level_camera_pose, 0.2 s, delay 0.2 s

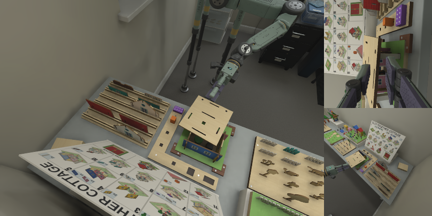R 210 531 419, -59 27 -76, 10 96 27, 24. Base. Camera 621, 0 83 55, 100 1 0
R553633355441527424510596527024 B500500500

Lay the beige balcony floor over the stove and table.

R561634351423508437504600509024
